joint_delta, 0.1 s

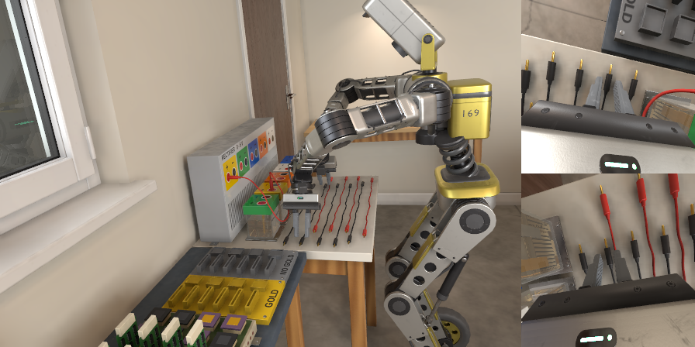R joints 90 25 -124 95 79 -81 -17, 424 -202 28, 0 -43 -90, -100 -1 1, 22. L joints 89 41 -121 100 71 -81 -25, 421 290 28, -1 42 -91, 100 0 0, 22. Torso joints 372. Base. Camera 144 1418 579, 31 -91 -29, -95 -29 -11

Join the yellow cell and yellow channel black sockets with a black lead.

R491500497493492507498500 L485498497487488514499500
